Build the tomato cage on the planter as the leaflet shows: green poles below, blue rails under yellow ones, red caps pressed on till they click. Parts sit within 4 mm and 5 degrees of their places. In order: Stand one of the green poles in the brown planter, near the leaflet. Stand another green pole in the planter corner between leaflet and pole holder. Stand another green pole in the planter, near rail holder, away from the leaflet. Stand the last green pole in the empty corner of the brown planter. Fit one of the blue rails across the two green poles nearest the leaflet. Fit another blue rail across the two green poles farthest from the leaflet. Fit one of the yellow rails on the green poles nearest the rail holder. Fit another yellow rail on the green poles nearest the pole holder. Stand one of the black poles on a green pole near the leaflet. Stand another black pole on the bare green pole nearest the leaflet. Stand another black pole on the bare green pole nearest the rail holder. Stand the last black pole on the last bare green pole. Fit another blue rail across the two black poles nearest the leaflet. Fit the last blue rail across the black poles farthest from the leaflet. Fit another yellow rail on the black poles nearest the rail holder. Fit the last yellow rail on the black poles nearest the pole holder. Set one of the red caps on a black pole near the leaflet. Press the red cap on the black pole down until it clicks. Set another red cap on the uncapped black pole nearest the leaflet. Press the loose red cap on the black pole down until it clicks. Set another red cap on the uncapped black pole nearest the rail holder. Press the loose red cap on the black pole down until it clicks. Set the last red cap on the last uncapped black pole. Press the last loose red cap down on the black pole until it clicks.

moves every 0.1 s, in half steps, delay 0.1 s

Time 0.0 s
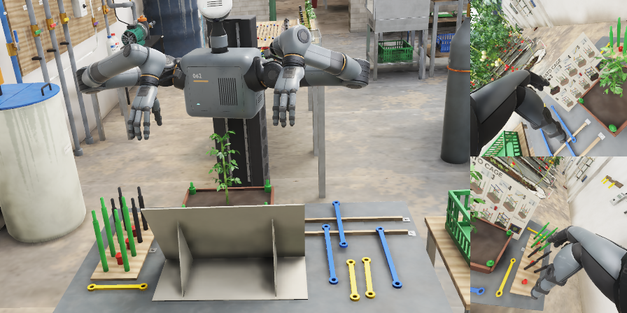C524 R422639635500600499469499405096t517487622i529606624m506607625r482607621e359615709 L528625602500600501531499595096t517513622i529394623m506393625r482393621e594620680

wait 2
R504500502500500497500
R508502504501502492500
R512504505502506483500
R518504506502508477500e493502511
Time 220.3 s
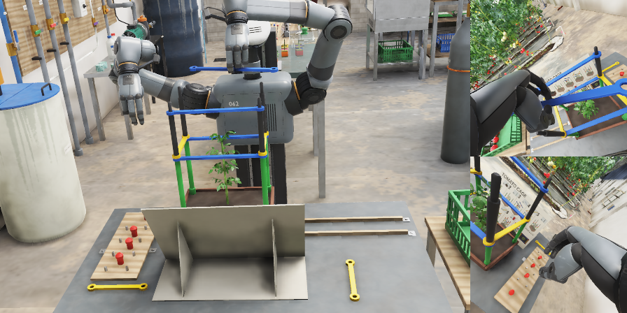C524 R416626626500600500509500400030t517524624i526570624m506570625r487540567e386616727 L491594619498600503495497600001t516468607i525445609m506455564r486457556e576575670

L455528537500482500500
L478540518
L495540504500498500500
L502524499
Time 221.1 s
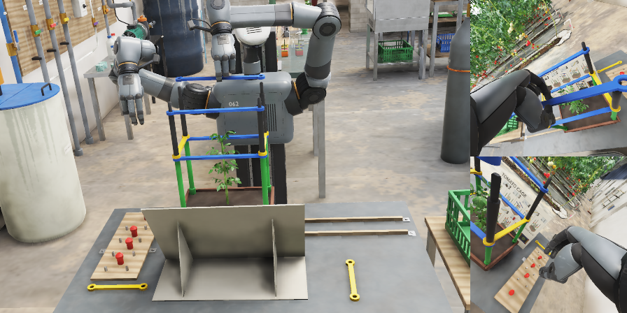C524 R416626626500600499509499400030t517524624i526570624m506570625r487540567e386616727 L483602625498600502485497599001t517468607i525445609m506455564r486457556e567573672

hold
L503504500500484500500
L503508503497470500500
L500506503497478500500
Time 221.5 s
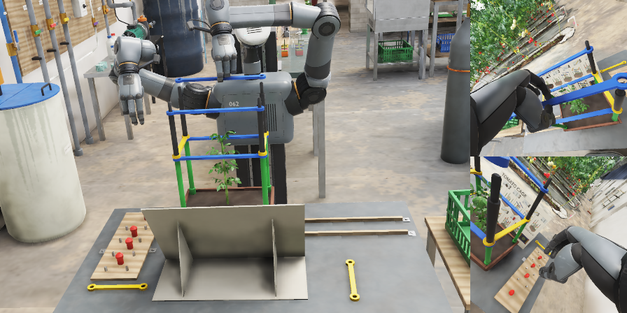C524 R417626626500600499509499400030t517524624i526570624m506570625r487540567e386616727 L483603625497600502477497597002t517468607i525445609m506455564r486457556e567573672

hold
hold
hold
hold
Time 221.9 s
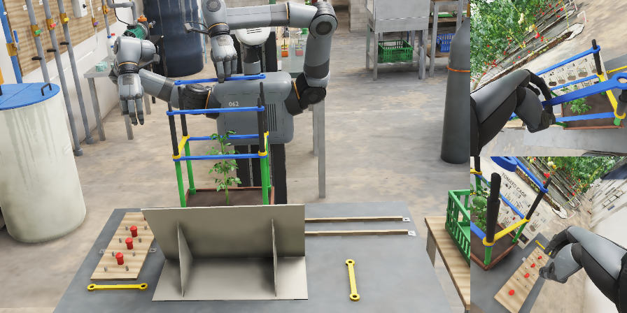C524 R417626626500600499509499400030t517524624i526570624m506570625r487540567e386616727 L483604625497600501471498596002t517468607i525445609m506455564r486457556e565572673

hold
L496502501495508497500e502496509
L496502501489514496500
hold
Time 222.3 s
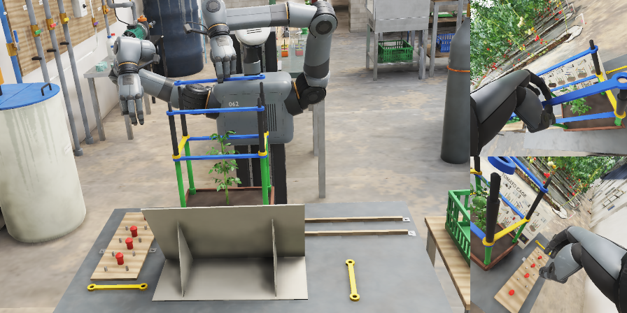C524 R416626626500600500509500400030t517524624i526570624m506570625r487540567e386616727 L482604625499600498475501597002t517468607i525445609m506455564r486457556e565572674

L500500500497504500500
hold
L500502500
hold
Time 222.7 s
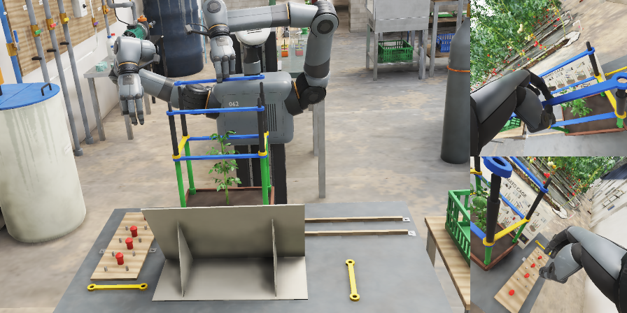C524 R417626626500600499509499400030t517524624i526570624m506570625r487540567e386616728 L482604625499600496478504597002t517468607i525445609m506455564r486457556e566571674

hold
hold
Lt503487495
hold
L502502499
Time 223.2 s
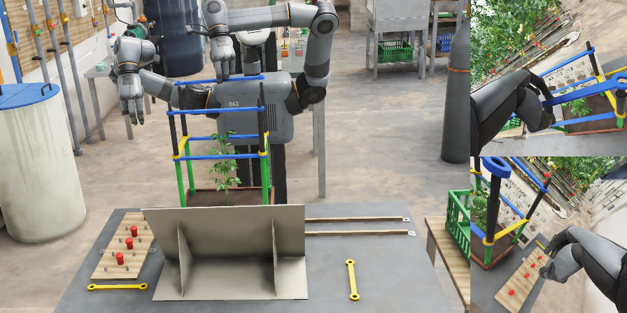C524 R416626626500600499509499400030t517524624i526570624m506570625r487540567e386616728 L482604625499600496477504597002t517468607i525445609m506455564r486457556e566571674

L503506497501500502500
L503510497
L502512499
L500512500
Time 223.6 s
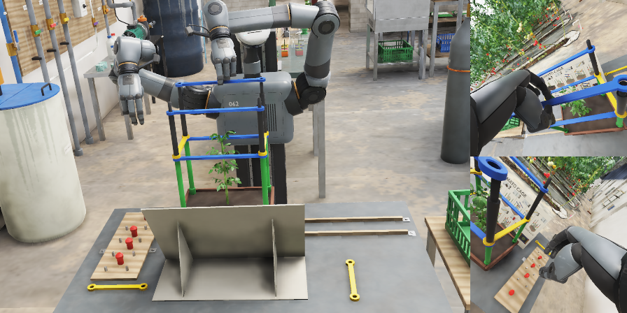C524 R417626626500600499509499400030t517524624i526570624m506570625r487540567e386616728 L483606625498600496477503597001t517468607i525445609m506455564r486457556e566572674

L500510503
L501508502
L500506500
hold
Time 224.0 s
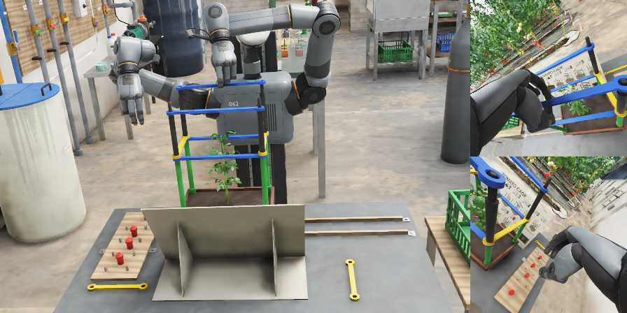C524 R416626626500600499509499400030t517524624i526570624m506570625r487540567e386616728 L483608625498600496477503597001t517468607i525445609m506455564r486457556e567572673

hold
hold
L501508502
L501518502
L502522499
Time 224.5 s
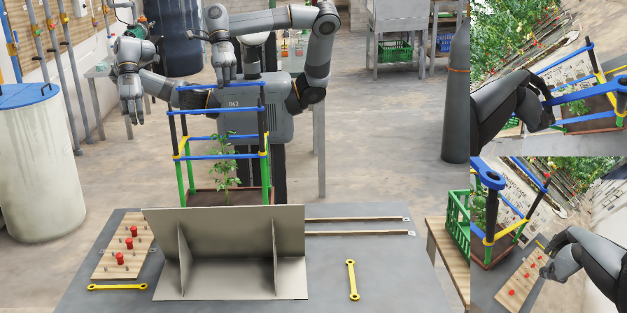C524 R416626626500600499509499400030t517524624i526570624m506570625r487540567e386616728 L483609625498600496477503597001t517468607i525445609m506455564r486457556e567572673

L500520500
L500520500
L500518500
L500512500
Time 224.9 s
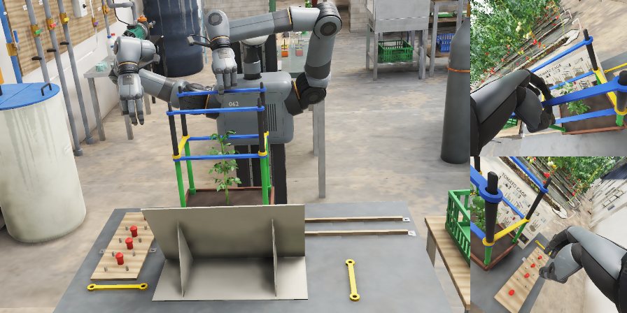C524 R416626626500600499509499400030t517524624i526570624m506570625r487540567e386616728 L483613625499600496477503597001t517468607i525445609m506455564r486457556e568573672

hold
hold
Li499512492
Lt502494498i499506497
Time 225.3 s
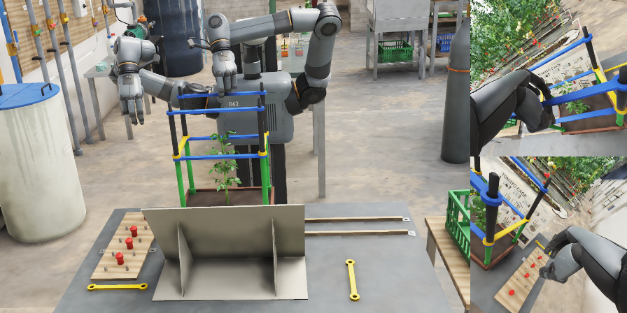C524 R417626626500600499509499400030t517524624i526570624m506570625r487540567e386616728 L483615625498600496477503597001t517468607i525445609m506455564r486457556e568573672

Lt500501500i500501500
Li500499500
Lt500501500i500499500
Lt500502499i500498499
Lt500504500i500497499
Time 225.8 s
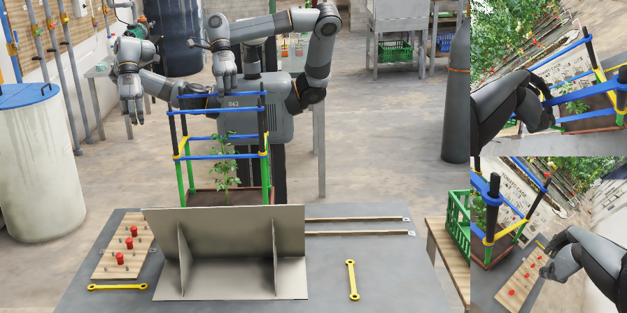C524 R417626626500600499509499400030t517524624i526570624m506570625r487540567e386616728 L483615625498600496477503597004t516470607i525443609m506455564r486457556e568573672

Lt501509500i501488499m500501504r500502504
Lt501507501i501489500m500500506r500501505
L500498500t501502500i501493500m500500506r500501505
Lt500498500m500500506r500501506
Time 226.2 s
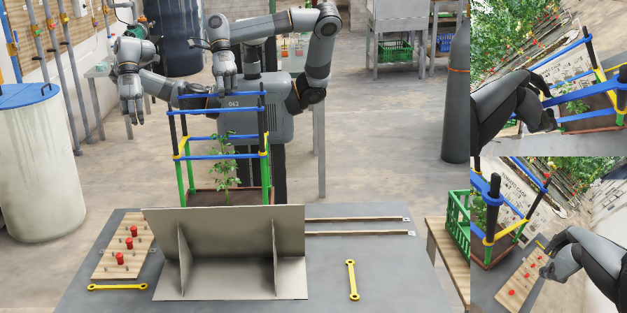C524 R417626626500600499509499400030t517524624i526570624m506570625r487540567e386616728 L483615625499600496477503597016t517478607i526434608m506456567r487458559e568573672

Lt500497500m500500505
Lr500501504
Lm500500502
hold
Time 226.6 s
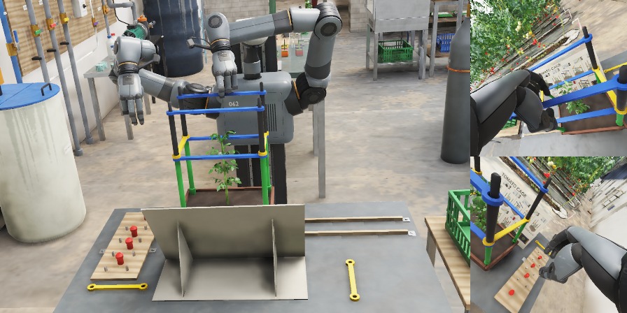C524 R417626626500600499509499400030t517524624i526570624m506570625r487540567e386616727 L483615625498600496477503597015t517475608i526432608m506456574r487459566e568573672

L503484500r500500501
L503462500500502500500e502494512
L523448502500506500500e520496515
L551444505500510500500e548504515
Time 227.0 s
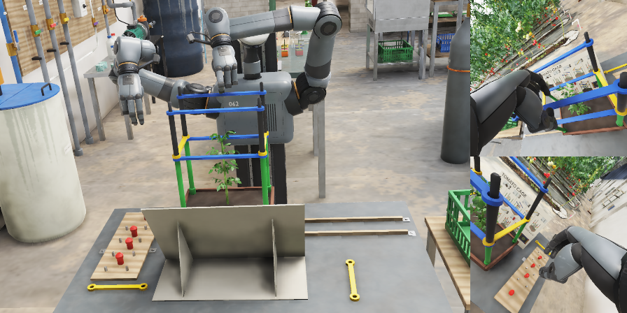C524 R416626626500600499509499400030t517524624i526570624m506570625r487540567e386616728 L483610625498600496479503598014t517475608i526432608m506456574r487460567e568572673

L578448503500514500500e574512514
L593458503502516499500e585518515
L599468504502518499500e591526519
L600480505502518499500e590536522
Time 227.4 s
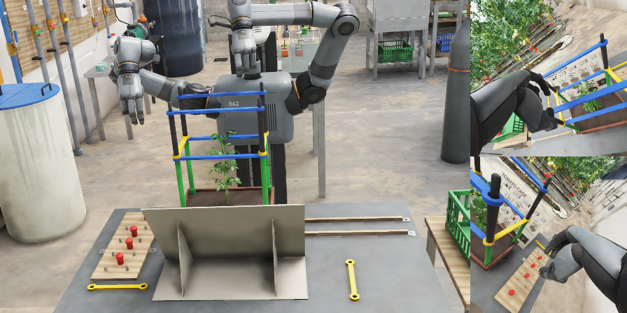C524 R417626626500600499509499400030t517524624i526570624m506570625r487540567e386616728 L501599626498600497489503599014t517475608i526432608m506456574r487460567e582575676

L603492506503516497500e589544523
L605504504503516497500e587552524
L602518504502516499500e585558528
L599528504502516499500e581566532
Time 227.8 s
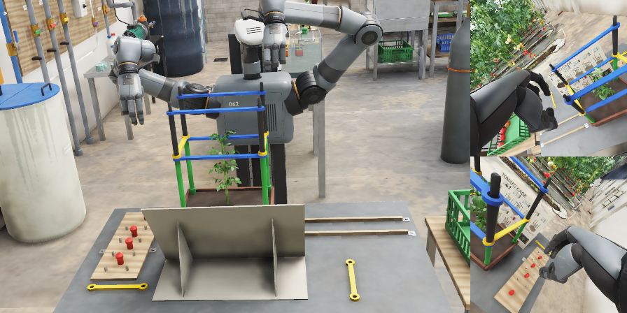C524 R417626626500600499509499400030t517524624i526570624m506570625r487540567e386616727 L523599627498600498503502600014t517475608i526432608m506456574r487460567e603584681

L599534504502516499500e573572536
L598538505503516497500
L593542506503516497500
L589544504502516499500
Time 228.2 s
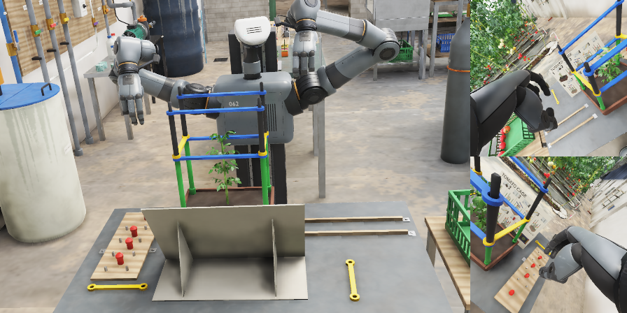C524 R417626626500600499509499400030t517524624i526570624m506570625r487540567e386616728 L545607628499600500515500599014t517475608i526432608m506456574r487460567e619600688

L578542503500514497500
L567538502500512497500
L544526503502508499500
L518510500
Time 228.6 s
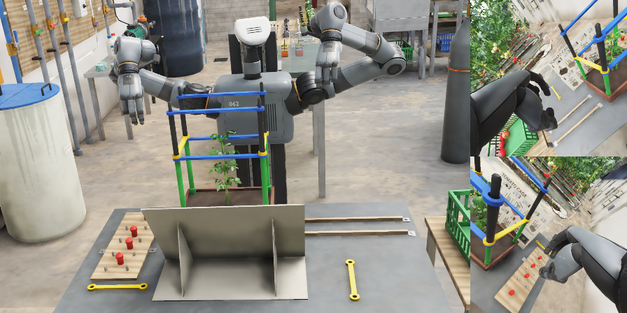C524 R417626626500600499509499400030t517524624i526570624m506570625r487540567e386616728 L561615628499600500525500597014t517475608i526432608m506456574r487460567e628616698

hold
hold
hold
hold
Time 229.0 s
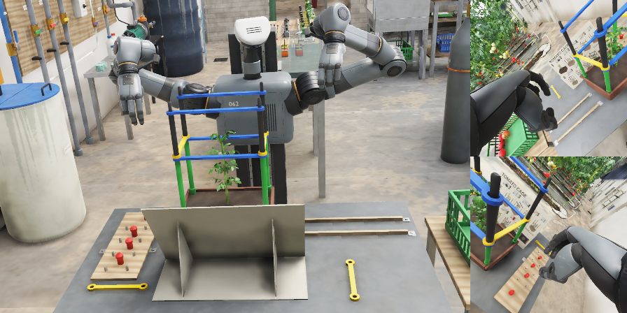C524 R416626626500600499509499400030t517524624i526570624m506570625r487540567e386616728 L562616628500600500526500597014t517475608i526432608m506456574r487460567e629618699

B502500500
B511500499
B524500498
B533500498
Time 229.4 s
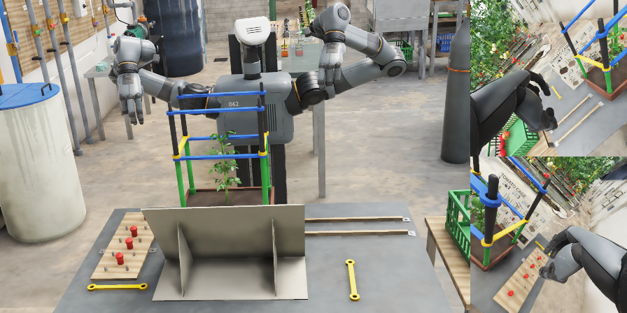C524 R416625624500600499509499400030t517524624i526570624m506570625r487540567e386616726 L562615626500600500526500597014t517475608i526432608m506456574r487460567e628618697

B531500498
B519500498
hold
L501494517
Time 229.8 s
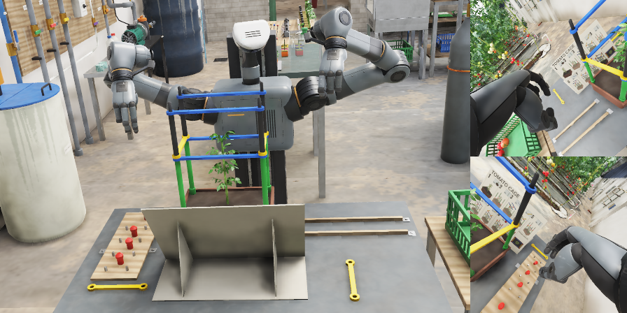C524 R414627611500600500508500400030t517524624i526570624m506570625r487540567e385616715 L560617612500600501526499596014t517475608i526432608m506456575r487460567e627617684

hold
hold
hold
hold
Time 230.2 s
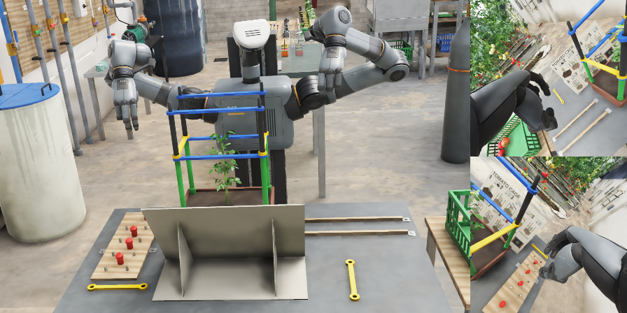C524 R415626613500600500508500400030t517524624i526570624m506570625r487540567e385616715 L560616614500600500526500596014t517475608i526432608m506456575r487460567e627618685

hold
hold
hold
L500520484500506500500
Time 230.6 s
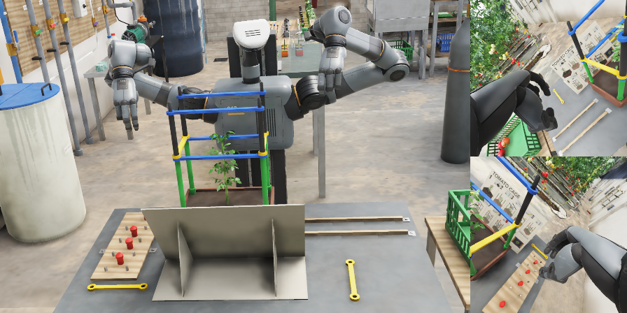C524 R415626613500600499508499400030t517524624i526570624m506570625r487540567e385616715 L560616615500600500526500596014t517475608i526432608m506456575r487460567e627618685

L501540470500514500500
L504558458500520500500
L505568449500524500500
L504578442500526500500
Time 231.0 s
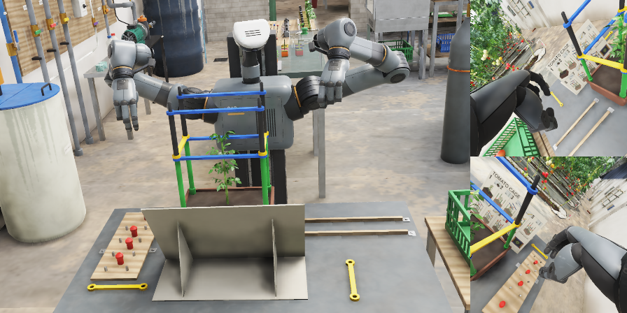C524 R415626613500600499508499400030t517524624i526570624m506570625r487540567e385616715 L561625608500600500537500593014t517475608i526432608m506456575r487460567e628619685

L504580439500528500500
L503582438498530501500
L503582438498530501500
L506584438500528500500
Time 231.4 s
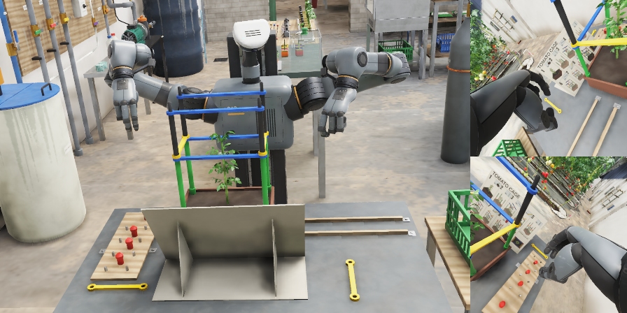C524 R415626613500600499508499400030t517524624i526570624m506570625r487540567e385616715 L561643594500600501556499583014t517475608i526432608m506456575r487460567e628619684

L506584438500528500500
L503584438498528501500
L503582438498528501500
L503582438500528500500e475478435
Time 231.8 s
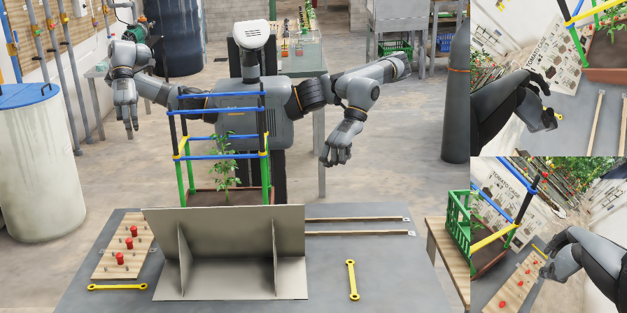C524 R415626613500600499508499400030t517524624i526570624m506570625r487540567e385616715 L562662581500600501572499569014t517475608i526432608m506456575r487460567e626616675

L505582437500528500500e470482426
L505582437498528501500e466490421
L503586438498530501500
L504582439498530501500
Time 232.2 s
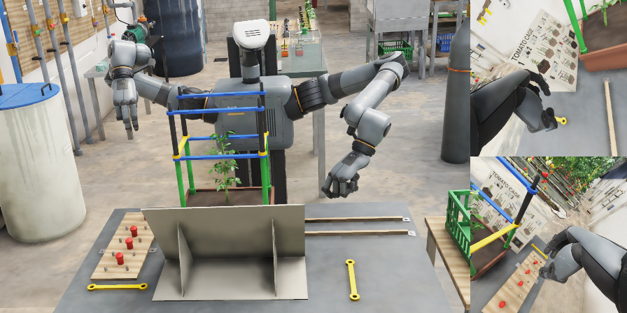C524 R415626613500600499508499400030t517524624i526570624m506570625r487540567e385616715 L563680567500600501585499552014t517475608i526432608m506456575r487460567e619613659

L504582439500528500500
L504584439499528498500
L504584439497528500500
L504582442498528501500
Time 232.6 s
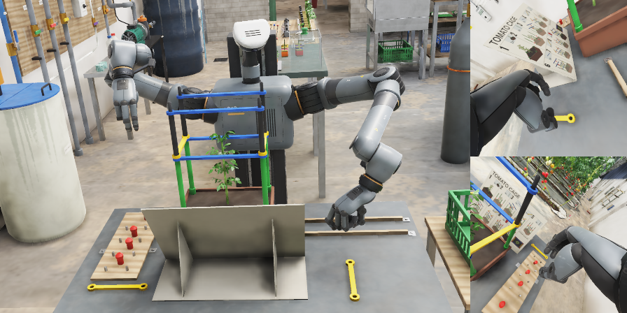C524 R415626613500600499508499400030t517524624i526570624m506570625r487540567e385616715 L564698554501600501595499532014t517475608i526432608m506456575r487460567e610620641

L505582447498526501500
L504576455497524500500e447586445
L503568466499520498500e447580458
L504556483499512498500e461552475
